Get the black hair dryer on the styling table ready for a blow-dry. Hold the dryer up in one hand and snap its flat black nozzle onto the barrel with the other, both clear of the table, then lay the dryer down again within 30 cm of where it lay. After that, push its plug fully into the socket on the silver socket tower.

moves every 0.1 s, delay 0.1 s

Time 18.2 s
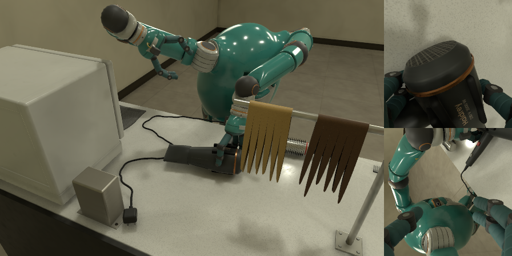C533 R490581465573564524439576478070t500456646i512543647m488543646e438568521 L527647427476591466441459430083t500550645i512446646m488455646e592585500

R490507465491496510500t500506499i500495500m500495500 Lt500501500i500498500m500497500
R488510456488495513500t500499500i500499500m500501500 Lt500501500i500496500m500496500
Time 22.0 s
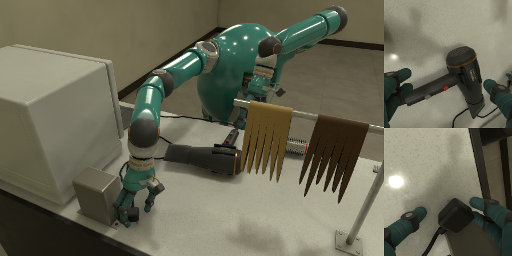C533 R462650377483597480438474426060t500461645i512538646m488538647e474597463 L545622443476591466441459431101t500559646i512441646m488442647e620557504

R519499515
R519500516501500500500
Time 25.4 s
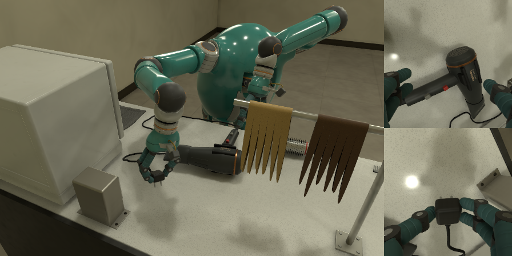C533 R474633397479597491414477454029t500477645i512524646m488523646e464588470 L545622443476591466441459431101t500559646i512441646m488442647e620557504

R482502514475517498500
R482503513475516497500
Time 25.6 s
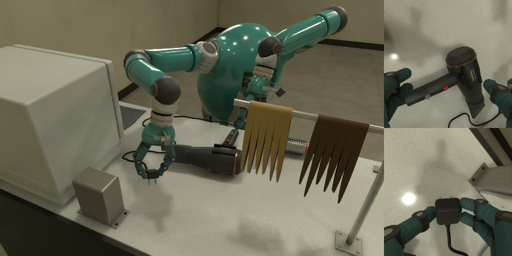C533 R470634400478594475409471470029t500477645i512524646m488523646e454585480 L545622443476591466441459431101t500559646i512441646m488442647e620557504

R482504513474516497500
R482504513474516498500
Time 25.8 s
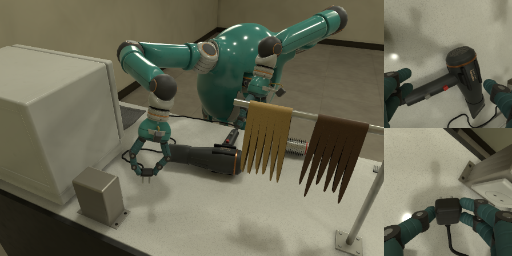C533 R466634402476588460406468487029t500477645i512524646m488523646e447581490 L545622443476591466441459431101t500559646i512441646m488442647e620557504

R482503513475516498500
R482504512475516498500
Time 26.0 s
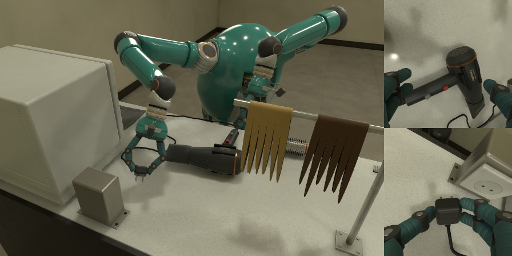C533 R462635405471579446405468504029t500477645i512524646m488523646e443576499 L545622443476591466441459431101t500559646i512441646m488442647e620557504

R481504512474517497500
R482504512475516497500
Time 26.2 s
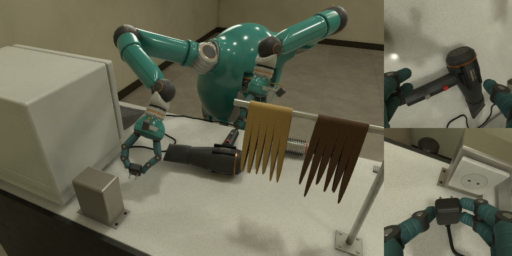C533 R458635407465569436406472521029t500477645i512524646m488523646e442572505 L545622443476591466441459431101t500559646i512441646m488442647e620557504

R484503510477515498500
R486504507479513498500
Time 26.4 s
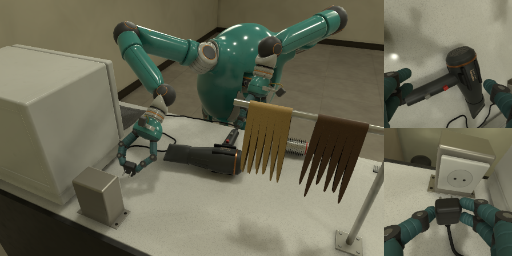C533 R454636410459557429409479535029t500477645i512524646m488523646e442569508 L545622443476591466441459431101t500559646i512441646m488442647e620557504

R489504502483510499500
R491504498489507499500
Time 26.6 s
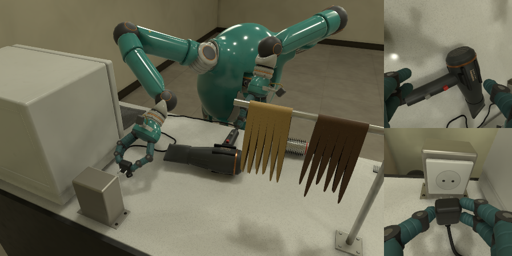C533 R452637411454547425412486546029t500477645i512524646m488523646e442570508 L545622443476591466441459431101t500559646i512441646m488442647e620557504

R492505494494504499500
R494505493
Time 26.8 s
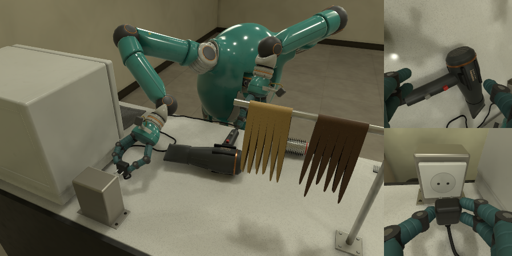C533 R450637411451542424414490550029t500477645i512524646m488523646e442571506 L545622443476591466441459431101t500559646i512441646m488442647e620557504

hold
hold
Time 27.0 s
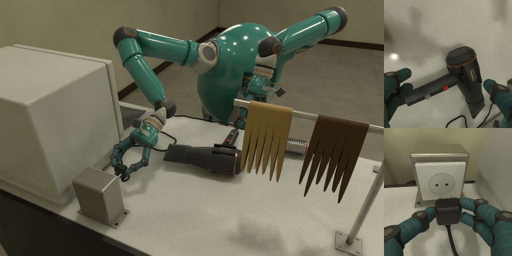C533 R449639409450542424414491551029t500477645i512524646m488523646e442572505 L545622443476591466441459431101t500559646i512441646m488442647e620557504

hold
hold
R499499497
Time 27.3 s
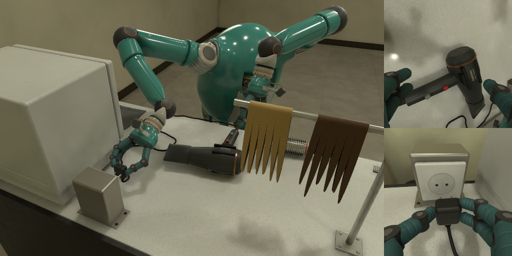C533 R449639409450542424414491551029t500477645i512524646m488523646e442573505 L545622443476591466441459431101t500559646i512441646m488442647e620557504

R499497493499499499500
R499497492
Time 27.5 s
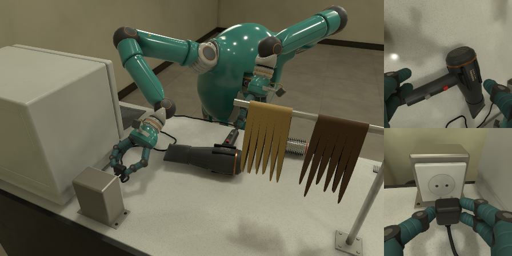C533 R448638408450542424414491551029t500477645i512524646m488523646e442573504 L545622443476591466441459431101t500559646i512441646m488442647e620557504

R498497493500498499500
R499498494500498499500
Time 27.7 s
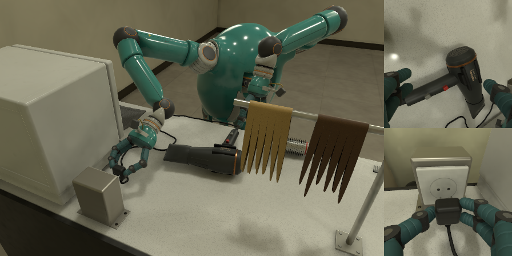C533 R448638407452542423414492550029t500477645i512524646m488523646e442573504 L545622443476591466441459431101t500559646i512441646m488442647e620557504

R499498494499499499500
R498499494
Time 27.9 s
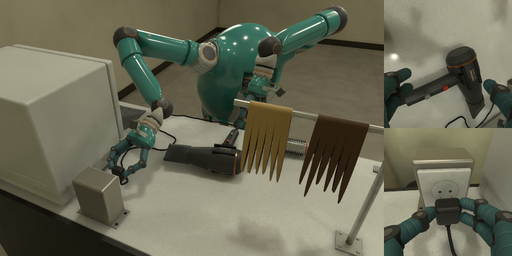C533 R448637405453542423413492549029t500477645i512524646m488523646e442573505 L545622443476591466441459431101t500559646i512441646m488442647e620557504

R497499494
R498500494
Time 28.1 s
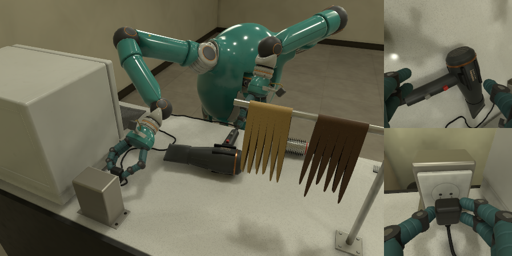C533 R447637404453542422413493549029t500477645i512524646m488523646e442573504 L545622443476591466441459431101t500559646i512441646m488442647e620557504

R498500494
R497500494
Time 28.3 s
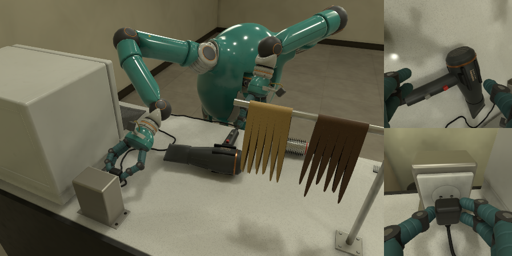C533 R447637403453542422413493549029t500477645i512524646m488523646e442573504 L545622443476591466441459431101t500559646i512441646m488442647e620557504

R496500493
R497500491
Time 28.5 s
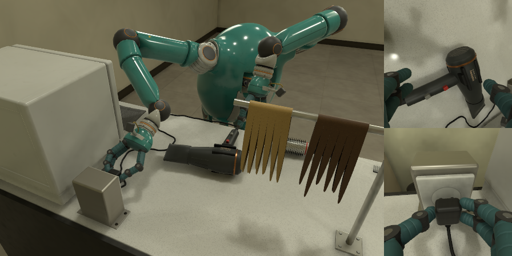C533 R446637401453542422413493549029t500477645i512524646m488523646e442574503 L545622443476591466441459431101t500559646i512441646m488442647e620557504

R496499490
R495500488
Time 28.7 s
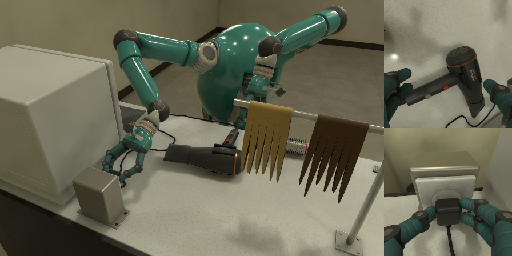C533 R446637400453542423413493549029t500477644i512524646m488523646e442574502 L545621443476591466441458431101t500559646i512441646m488442647e620557504

R495500489
R495499488
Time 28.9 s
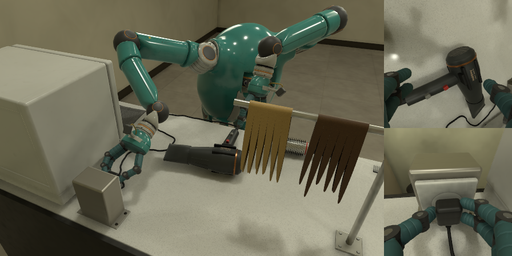C533 R445637399453543423413493549029t500478644i512524646m488524646e442575502 L545621443476591466441458431101t500559646i512441646m488442647e620557504

R494500486
R493500485499500500500
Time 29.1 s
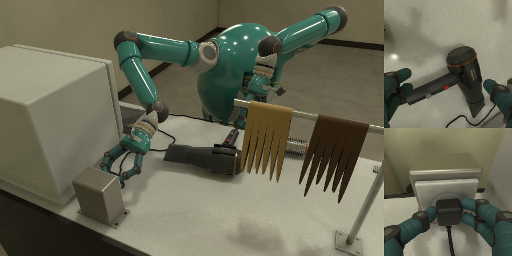C533 R445637399453543423413493549029t500478644i512525646m488524646e442576501 L545621444476591466441458431101t500559646i512441646m488442647e620557504

R494500486
R494499487
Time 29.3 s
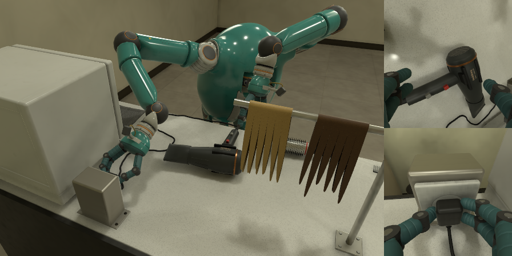C533 R445637398453543423413493549029t500478644i512525645m488524646e442576501 L545621444476591466441458431101t500559646i512441646m488442647e620557504

hold
R495499491
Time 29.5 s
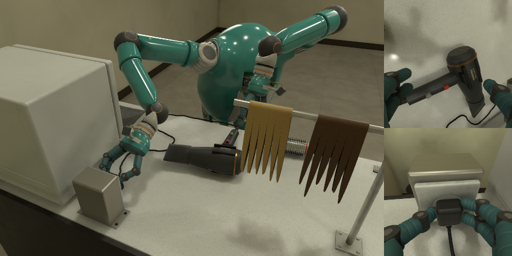C533 R445637398453543423413493549029t500478644i512525645m488525646e442576500 L545621444476591466441458431101t500559646i512441646m488442647e620557504

R497499494
R498499497
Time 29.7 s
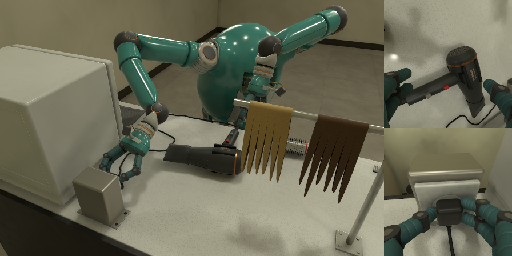C533 R445637398453543423413493549029t500478644i512525645m488524646e442576501 L545621443476591466441458431101t500559646i512441646m488442647e620557504

R499499500
hold
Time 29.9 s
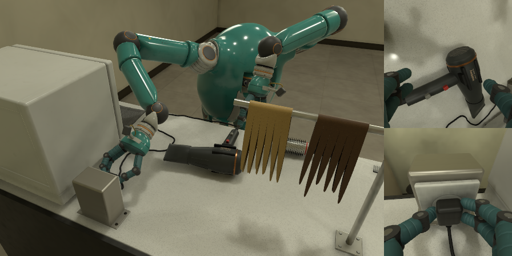C533 R445637398453543423413493549029t500478644i512525646m488524646e442576501 L545622443476591466441459431101t500559646i512441646m488442647e620557504

hold
hold
R500499500t500517493i500485496m500485496
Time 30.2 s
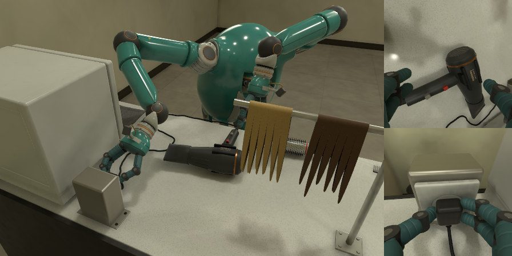C533 R445637398453542423413493549030t500477644i512525646m488525646e442576501 L545622443476591466441459431101t500559646i512441646m488442647e620557504

Rt500501500i500499500m500499500
Rt500499500i500501500m500501500
R500499501t500498500i500503500m500503500
R501499503t500497500i500503500m500503500
R503498506t500491500i500508500m500508500
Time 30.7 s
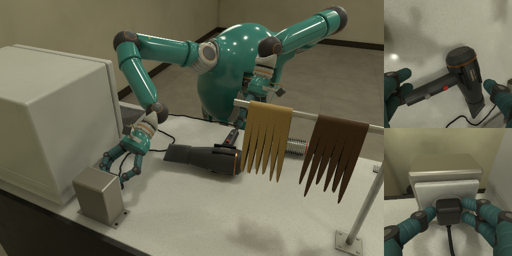C533 R445637398453542422413493549035t500475644i512527646m488527646e442575501 L545622443476591466441459431101t500559646i512441646m488442647e620557504

R505496510t500488500i500509500m500509500
R508495515t500490501
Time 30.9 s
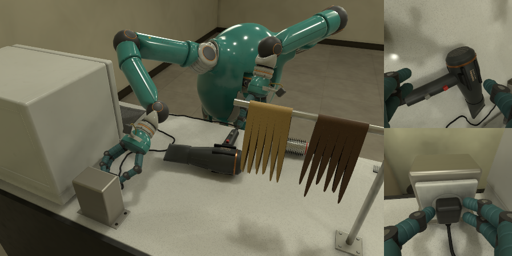C533 R445637399453542422413493549040t500472644i512530646m488529646e442575502 L545622443476591466441459431101t500559646i512441646m488442647e620557504

R511492520
R513488523e497491515
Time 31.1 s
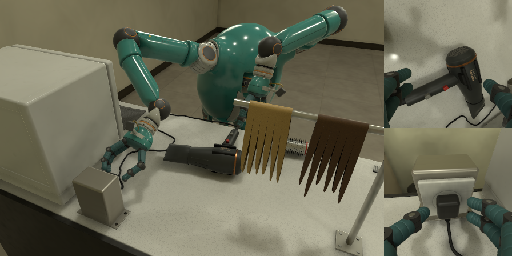C533 R447635402453542422413493549053t500464645i512535646m488535646e442573504 L545622443476591466441459431101t500559646i512441646m488442647e620557504

R513484524
R512482523
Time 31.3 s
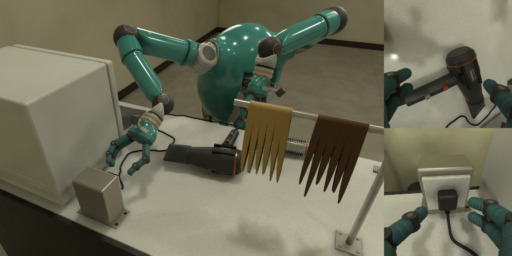C533 R450633407453542422413493549057t500463645i512536646m488536646e442571507 L545622443476591466441459431101t500559646i512441646m488442647e620557504

R511483520
R509486517501500500500
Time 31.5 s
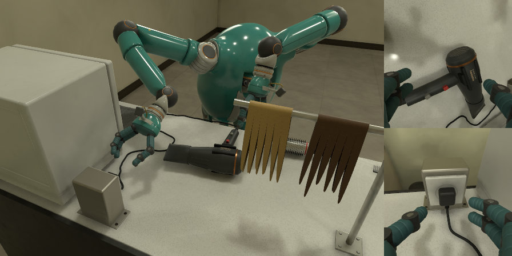C533 R453629412453542422413493549057t500462645i512536646m488536646e441568511 L545622443476591466441459431101t500559646i512441646m488442647e620557504

R507489513
R505490510
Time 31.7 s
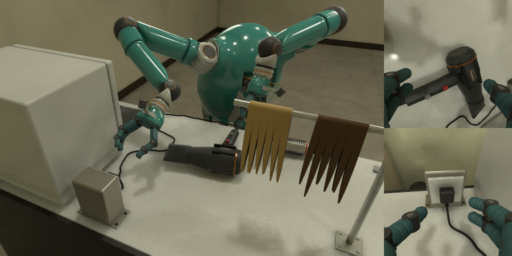C533 R455626416453542422413493549057t500462645i512536646m488536646e441566514 L545622443476591466441459431101t500559646i512441646m488442647e620557504

R503495505
hold
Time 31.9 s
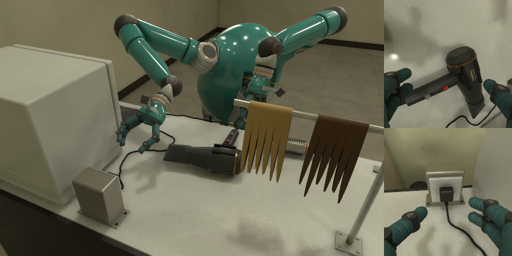C533 R456623419453543423413493549057t500462645i512536646m488536646e441565516 L545622443476591466441459431101t500559646i512441646m488442647e620557504

R500500500
hold
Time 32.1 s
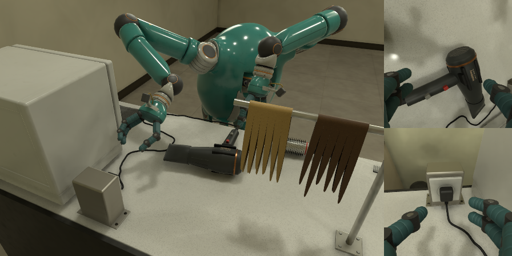C533 R456623419453543423413493549057t500462645i512536646m488536646e441565516 L545622443476591466441459431101t500559646i512441646m488442647e620557504

hold
hold
